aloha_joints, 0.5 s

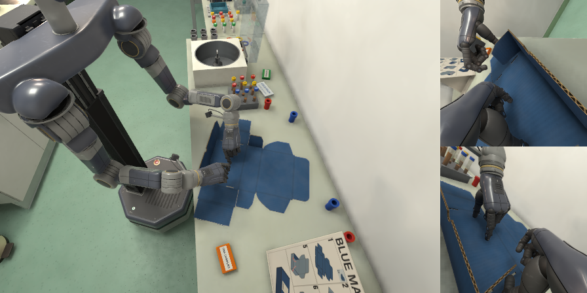R joints 17 6 -15 101 42 -63 -47, 498 -98 54, 28 24 -93, 71 60 37, 27, tips 16 18 107, 16 76 108, 6 44 74, -10 40 66, -21 39 60. L joints 8 28 -22 79 42 -82 -76, 513 47 16, 23 1 -97, -4 100 0, 52, tips 11 -1 125, 13 -93 126, 6 -44 70, -10 -41 62, -22 -39 56. Torso joints 579. Base. Camera 604 -476 838, -15 55 -82, 97 26 0
[0.136, 0.482, -0.380, 1.378, 0.738, -1.428, -1.321, 0.54, 0.011, -0.001, 0.125, 0.013, -0.093, 0.126, 0.006, -0.044, 0.070, -0.010, -0.041, 0.062, -0.022, -0.039, 0.056, 0.297, 0.103, -0.257, 1.758, 0.736, -1.097, -0.814, 0.28, 0.016, 0.018, 0.107, 0.016, 0.076, 0.108, 0.006, 0.044, 0.074, -0.010, 0.040, 0.066, -0.021, 0.039, 0.060, 0.579, 0.000, 0.000, 0.000]

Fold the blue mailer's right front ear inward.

[0.137, 0.477, -0.380, 1.330, 0.743, -1.410, -1.348, 0.61, 0.014, 0.004, 0.124, 0.015, -0.097, 0.126, 0.006, -0.044, 0.072, -0.010, -0.041, 0.064, -0.021, -0.040, 0.057, 0.131, 0.084, -0.380, 1.880, 0.315, -1.184, -0.356, 0.28, 0.016, 0.018, 0.106, 0.015, 0.076, 0.108, 0.006, 0.044, 0.074, -0.010, 0.040, 0.066, -0.021, 0.039, 0.060, 0.578, 0.000, 0.000, 0.000]
